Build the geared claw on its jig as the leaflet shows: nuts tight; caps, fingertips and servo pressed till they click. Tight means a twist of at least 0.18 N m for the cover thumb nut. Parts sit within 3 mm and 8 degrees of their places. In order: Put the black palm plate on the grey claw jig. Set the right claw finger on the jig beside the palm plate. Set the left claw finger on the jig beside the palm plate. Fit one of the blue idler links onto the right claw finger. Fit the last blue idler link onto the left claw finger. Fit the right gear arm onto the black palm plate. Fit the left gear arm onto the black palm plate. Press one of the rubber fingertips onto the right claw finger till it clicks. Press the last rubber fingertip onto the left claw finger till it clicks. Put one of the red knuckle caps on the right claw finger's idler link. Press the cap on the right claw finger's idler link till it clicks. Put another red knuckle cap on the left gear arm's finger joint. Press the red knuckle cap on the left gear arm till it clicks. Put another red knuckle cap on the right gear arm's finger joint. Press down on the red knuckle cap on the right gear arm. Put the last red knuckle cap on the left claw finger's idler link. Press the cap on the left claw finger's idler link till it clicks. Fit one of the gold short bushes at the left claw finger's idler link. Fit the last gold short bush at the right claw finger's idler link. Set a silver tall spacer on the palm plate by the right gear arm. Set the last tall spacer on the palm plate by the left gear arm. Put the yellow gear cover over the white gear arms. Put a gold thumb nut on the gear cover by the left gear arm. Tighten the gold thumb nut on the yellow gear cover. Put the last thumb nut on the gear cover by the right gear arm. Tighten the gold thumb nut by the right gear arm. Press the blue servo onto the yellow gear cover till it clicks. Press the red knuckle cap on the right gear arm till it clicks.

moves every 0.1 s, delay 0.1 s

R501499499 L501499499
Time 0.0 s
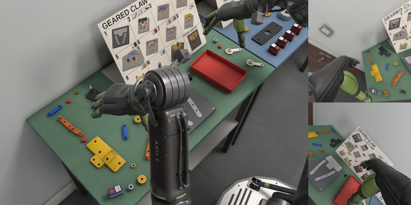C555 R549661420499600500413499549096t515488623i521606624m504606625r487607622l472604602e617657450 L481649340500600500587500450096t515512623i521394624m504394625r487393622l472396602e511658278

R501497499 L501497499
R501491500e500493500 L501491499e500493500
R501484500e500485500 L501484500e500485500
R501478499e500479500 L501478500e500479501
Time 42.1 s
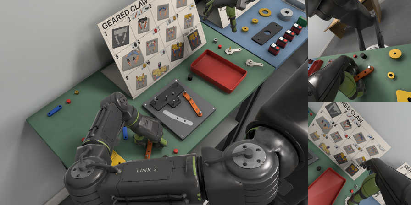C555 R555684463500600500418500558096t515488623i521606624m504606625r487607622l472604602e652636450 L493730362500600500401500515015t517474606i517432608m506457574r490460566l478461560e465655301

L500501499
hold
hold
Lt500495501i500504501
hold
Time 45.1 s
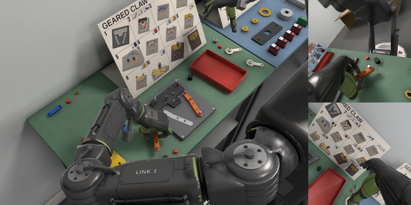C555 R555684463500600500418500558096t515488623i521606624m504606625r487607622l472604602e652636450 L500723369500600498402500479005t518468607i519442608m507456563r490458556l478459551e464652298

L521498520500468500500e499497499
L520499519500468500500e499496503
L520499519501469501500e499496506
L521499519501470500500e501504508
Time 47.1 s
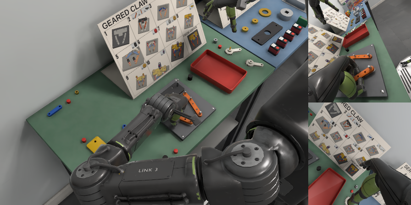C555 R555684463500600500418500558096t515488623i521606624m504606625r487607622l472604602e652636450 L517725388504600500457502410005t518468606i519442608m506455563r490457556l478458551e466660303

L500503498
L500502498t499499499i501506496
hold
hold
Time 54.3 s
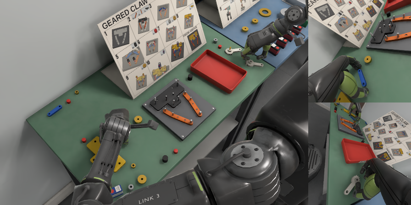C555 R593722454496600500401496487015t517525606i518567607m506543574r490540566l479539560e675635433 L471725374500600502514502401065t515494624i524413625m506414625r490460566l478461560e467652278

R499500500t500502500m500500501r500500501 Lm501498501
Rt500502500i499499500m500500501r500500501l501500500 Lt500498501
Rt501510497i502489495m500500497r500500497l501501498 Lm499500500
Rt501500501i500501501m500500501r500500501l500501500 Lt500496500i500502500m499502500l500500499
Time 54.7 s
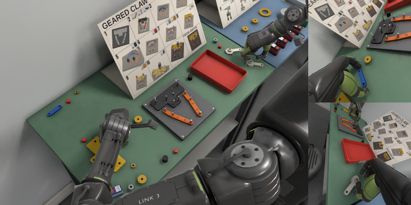C555 R593722455496600500401496487012t517527606i518565607m506543574r490540566l479539560e675635434 L471725374500600502514502401065t515494625i524413625m507413625r490460566l478461560e467652278

Ri499505502m500500501r500500501l500500501 Lt501489499i500506500m499506499r500500497l501500498
Rt500495502 Lt501481499i500510500m500510499l501500497
Lt501480498r500500497
L500501499t500504500i500494500m500494501r500500502l500500502
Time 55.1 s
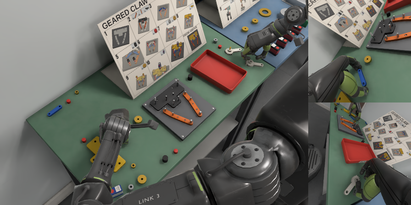C555 R593722454496600500401496487011t518528606i518565607m506543574r490540566l479539560e675635434 L471725374500600501514501401055t515489625i524419625m506419625r490460564l479461558e467652278

Lt500508500i500492500m500492501r500500502l500500502
L499501500t500509500i500492500m500492500r500500502
Lt500509500i500497500m500498500r500500501l500500501
Lt500506499i500501500
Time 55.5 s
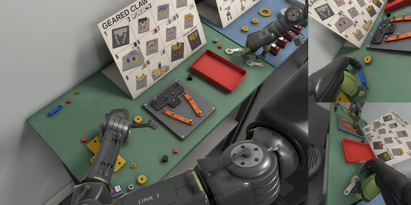C555 R593722455496600500401496487012t518528606i517566608m506543574r490540566l479539560e675635434 L471725375500600502514502401065t515492625i524412626m506412625r490460565l479461559e467652278

L500499499t500504499
L500499498
L500500498t500498500m501501500
L500501498t500496501
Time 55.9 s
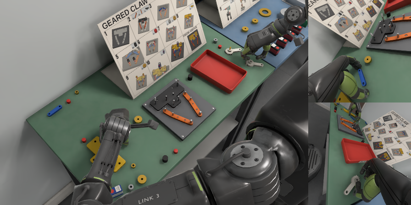C555 R592722455496600500401496487012t518528606i517566608m506543574r490540566l479539560e675635434 L471725374500600502514502401069t515497624i524413626m506412626r490460566l479461560e467652278

L500502499
Lm500502500
hold
Lt500497500
hold
Lt500496500
hold
hold
Lt500496500
hold
Lt501495500
Lm499502500
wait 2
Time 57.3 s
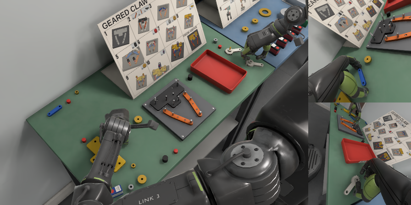C555 R593722455496600500401496487012t518528606i517566608m506543574r490540566l479539560e675635434 L471725374500600502514502401064t515493624i524413626m506414625r490460566l479461560e467652278

L500502499
hold
Lm500501500
hold
hold
Lm501501500
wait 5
Lm500500501
hold
hold
Lm500499500
hold
Lt501498501m500498500
hold
hold
Lt501499500
hold
hold
Lt501500500m500501500
hold
hold
hold
hold
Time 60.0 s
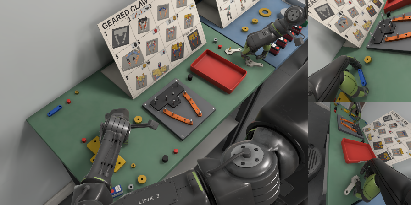C555 R593722455496600500401496487012t518528606i517566608m506543574r490540566l479539560e675635434 L471725374500600502514502401064t515492624i524413626m506413625r490460566l479461560e467652278

Lt501500499
hold
hold
Lt501500500
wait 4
Lt501500501m499500500
hold
hold
hold
Lm501500500
hold
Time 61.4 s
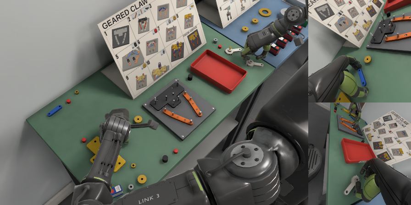C555 R593722455496600500401496487012t518528606i517566608m506543574r490540566l479539560e675635434 L471725374500600502514502401064t515492625i524413626m506413625r490460566l479461560e467652278

hold
Lt500501500
hold
hold
L500501498
Lt500502500
hold
hold
hold
L500500499
hold
hold
hold
Lt501502500
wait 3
Lt500501500
L500498499
L500493499
L500487499t500499500
L500486499
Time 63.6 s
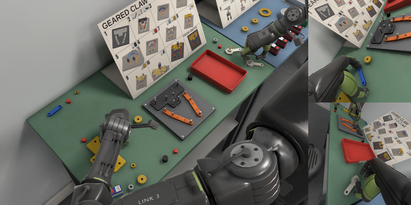C555 R592722455496600500401496487012t518528606i517566608m506543574r490540566l479539560e675635434 L471724374500600502515502401066t515494625i524413626m507413625r490460566l479461560e467651277

L500489500
L500494500
hold
hold
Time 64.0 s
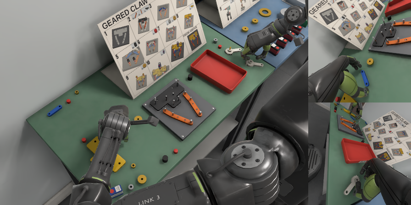C555 R592722455496600500401496487012t518528606i517566608m506543574r490540566l479539560e675635434 L471720374500600502514502401065t515493625i524414626m507413625r490460566l479461560e467650276

L500503500500501500500
L500507501500502500500
L500510500
L500510499
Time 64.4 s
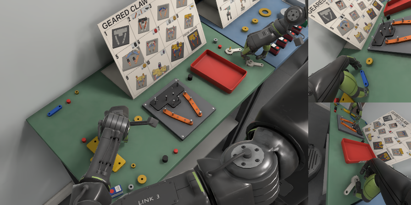C555 R592722455496600500401496487012t518528606i517566608m506543574r490540566l479539560e675635434 L471722375500600502513502401065t515493625i524413626m507413625r490460566l479461560e467651277

L501509499
L500507499
L500503499
hold
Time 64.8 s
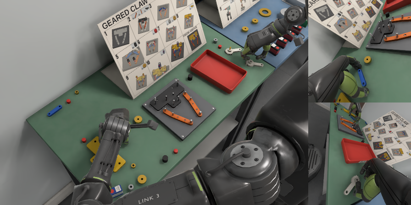C555 R593722455496600500401496487012t518528606i517566608m506543574r490540566l479539560e675635434 L471725375500600502513502401065t515494624i524414626m507413625r490460566l479461560e467652278

hold
Lt500495500i500505500m500505500
hold
Li500505500
Lt500495500i500505500m500505500
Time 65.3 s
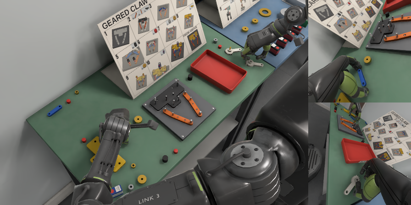C555 R593722455496600500401496487012t518528606i517566608m506543574r490540566l479539560e675635434 L471725374500600502513502401060t515493624i524418626m506417625r490460566l479461560e467652278

Lt500495500i500505500m500505500
Lt500499500i500505500m500505500
Li500505500m500505500
Li500505500m500505500
Li500506500m500505500
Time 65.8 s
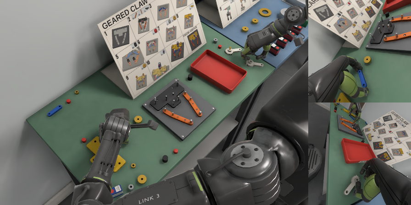C555 R593722455496600500401496487012t518528606i517566608m506543574r490540566l479539560e675635434 L471725375500600502513502401054t515493624i524424626m506423625r490460566l479461560e467652278

Lt500499500i500506500m500499500
Li500503500
Lt500493500m500502499l500500499
Lt500489500i499505499m500506499r500500497l500500497
Ll501500497
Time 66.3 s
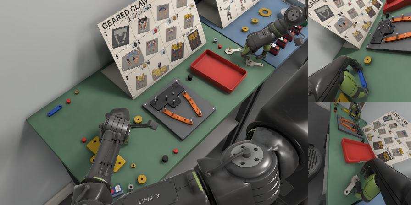C555 R593722455496600500401496487012t518528606i517566608m506543574r490540566l479539560e675635434 L471725375500600502513502401053t515493624i524427626m506423625r490460566l479461560e467653278

Lt501489500i499506499r500500497
Lm500506499r500500497l501499498
Lr500500497l501500498
Lr500500497l500500498
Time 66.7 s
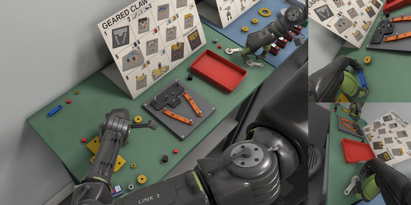C555 R593722455496600500401496487012t518528606i517566608m506543574r490540566l479539560e675635434 L471725375500600502513502401051t515492624i524428626m506425625r490460562l479460556e467652278

Lr500500497l500500498
L500495499
L500482499m500505499r500499498l500499498
L503469502500503500500
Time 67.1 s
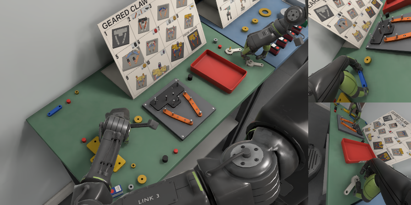C555 R592722455496600500401496487012t518528606i517566608m506543574r490540566l479539560e675635434 L471722375500600502513502401050t515492625i524429626m506425625r491460558l479460553e467651277

L508465504500508500500
L517469509500517499500t500489499r499499499l500499499
L529478516500527499500
L537487521500533499500e493497533
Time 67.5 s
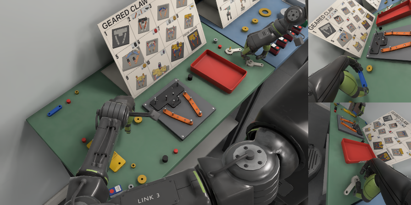C555 R593722454496600500401496487012t518528606i517566608m506543574r490540566l479539560e675635434 L479709379500600501487501401050t515492624i524429626m506424625r490459557l478459552e465647281

L540494523500535499500m500506499r500499499l500499499e494501541
L542498524500536499500e496505545
L543500524500537499500
L543499523500537500500
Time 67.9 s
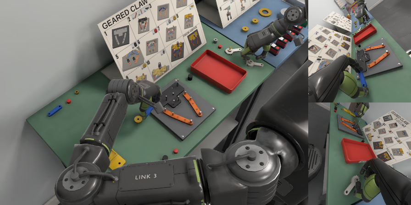C555 R592723455496600499401496487012t518528606i517566608m506543574r490540566l479539560e675635434 L498708390502600500437501422050t515491624i524429626m506424626r490458556l478458551e463649301

L543499523500536500500
L542499523500535499500
L542500523500536499500e520508561
L537503520500531500500e522504554
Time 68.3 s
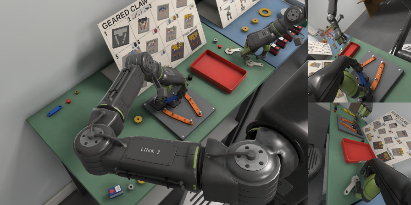C555 R592722455496600500401496487012t518528606i517566608m506543574r490540566l479539560e675635434 L514708400502600498408501461050t515491624i524429626m506424626r490458556l478458551e467652320

L528506514501523500500
L516506507501514500500
L506503502
L500500499500501500500
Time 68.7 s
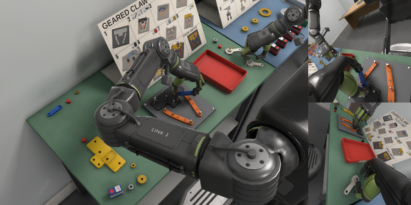C555 R593723455496600499401496487012t518528606i517566608m506543574r490540566l479539560e675635434 L525711406501600498400501490050t515491624i524429626m506424626r490458556l478458551e475655337

hold
L500499499
L501499498502499501500
L500499496506499502500
